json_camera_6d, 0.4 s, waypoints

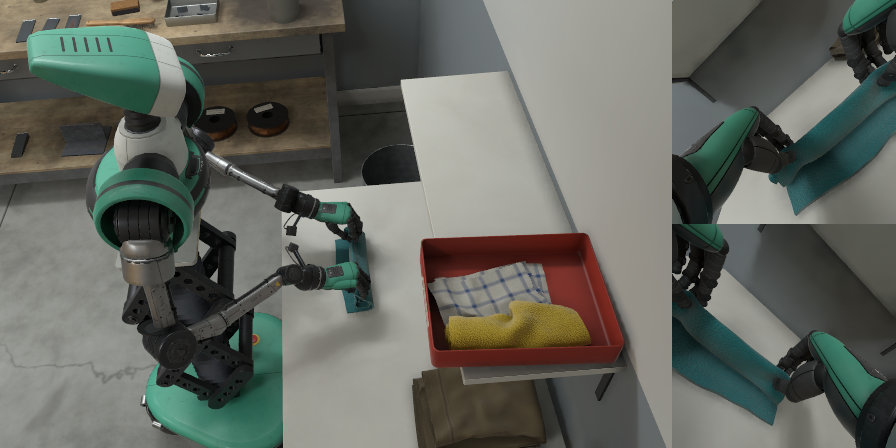R 63 167 1732, 48 53 70, 85 -49 -20, 7, tips 15 31 124, 20 53 126, 3 52 126, -13 48 122, -28 49 109. L 49 37 1847, 49 61 62, -86 23 45, 3, tips 17 -34 125, 22 -53 126, 4 -52 126, -13 -47 121, -28 -49 109. Base. Camera 2241, -6 -67 -74
{"right": {"position": [0.063, 0.167, 1.732], "rotation": [-0.239, -0.688, 0.685, 0.846, -0.494, -0.201], "gripper": 0.007, "thumb": [0.015, 0.031, 0.124], "index": [0.020, 0.053, 0.126], "middle": [0.003, 0.052, 0.126], "ring": [-0.013, 0.048, 0.122], "little": [-0.028, 0.049, 0.109]}, "left": {"position": [0.049, 0.037, 1.847], "rotation": [-0.128, 0.756, -0.642, -0.864, 0.233, 0.446], "gripper": 0.003, "thumb": [0.017, -0.034, 0.125], "index": [0.022, -0.053, 0.126], "middle": [0.004, -0.052, 0.126], "ring": [-0.013, -0.047, 0.121], "little": [-0.028, -0.049, 0.109]}, "base": [0.000, 0.000, 0.000]}

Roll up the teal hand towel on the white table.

{"right": {"position": [0.044, 0.174, 1.739], "rotation": [-0.241, -0.665, 0.707, 0.792, -0.556, -0.252], "gripper": 0.000, "thumb": [0.016, 0.048, 0.119], "index": [0.020, 0.040, 0.121], "middle": [0.004, 0.046, 0.123], "ring": [-0.012, 0.047, 0.122], "little": [-0.028, 0.049, 0.109]}, "left": {"position": [0.029, 0.044, 1.854], "rotation": [-0.124, 0.771, -0.625, -0.818, 0.277, 0.504], "gripper": 0.000, "thumb": [0.017, -0.053, 0.119], "index": [0.020, -0.041, 0.122], "middle": [0.004, -0.046, 0.123], "ring": [-0.012, -0.047, 0.121], "little": [-0.028, -0.049, 0.109]}, "base": [0.000, 0.000, 0.000]}
